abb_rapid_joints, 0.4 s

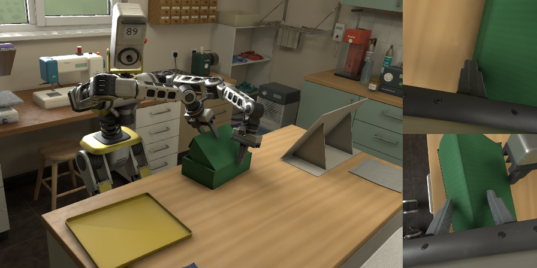R joints 117 14 -108 86 -60 49 -33, 490 81 155, 20 51 -84, 96 5 26, 55. L joints 101 12 -110 35 -56 82 -67, 620 126 77, 2 -26 -97, -100 -5 -1, 0. Torso joints 378. Base. Camera 1374 -974 756, -61 69 -40, 72 69 8
T_ROB_R: MoveAbsJ [117.4,14.4,-108.5,86.1,-60.4,48.5,-32.6], vmax, fine, tool0;
T_ROB_R: g_MoveTo 55.3;
T_ROB_L: MoveAbsJ [100.5,12.1,-109.9,35.5,-56.1,82.1,-67.3], vmax, fine, tool0;
T_ROB_L: g_MoveTo 0.0;
Set_torso [378.3];
Set_base [0.0,0.0,0.0];

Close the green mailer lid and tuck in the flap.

T_ROB_R: MoveAbsJ [116.5,14.3,-111.0,88.2,-64.7,43.7,-30.8], vmax, fine, tool0;
T_ROB_R: g_MoveTo 55.0;
T_ROB_L: MoveAbsJ [100.4,11.9,-109.9,34.9,-56.0,82.4,-67.6], vmax, fine, tool0;
Set_base [0.0,0.1,0.0];
